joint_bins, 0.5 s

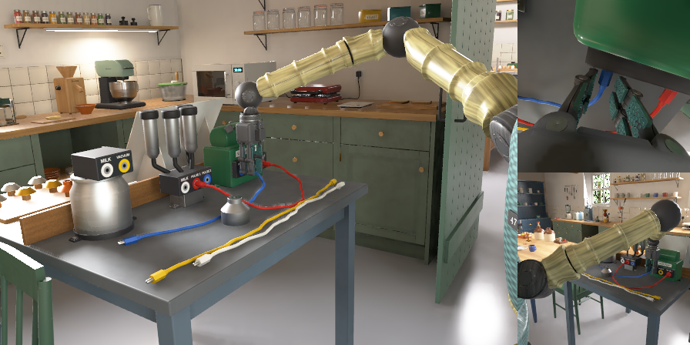R joints 152 60 6 87 -61 -69 35, 680 -709 69, 1 0 -100, -58 -82 -1, 32. Torso joints 536. Camera 626 769 433, 2 -97 -25, -100 -1 -4

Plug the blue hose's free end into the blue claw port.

129 128 127 128 128 127 128 73 128
